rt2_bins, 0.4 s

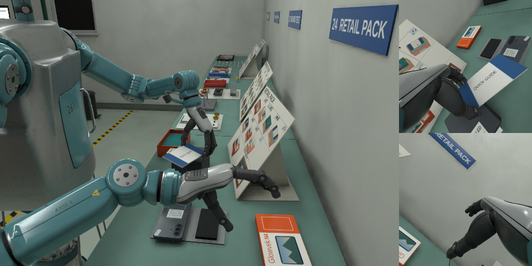R 504 -354 206, 71 -10 -69, 69 -10 72, 96, tips 15 -9 124, 21 102 125, 4 103 125. L 456 106 122, -27 4 -96, -75 61 24, 69, tips 16 -4 125, 21 -88 125, 4 -88 125. Base. Camera 355 -806 537, 12 92 -37, 99 -13 -1

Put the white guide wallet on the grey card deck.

0 128 128 128 128 128 128 0 128 128 128 128 128 128 128 128 128 119 203 131 80 126 137 111 128 128 128 128 128 128 128 128 128 128 128 128
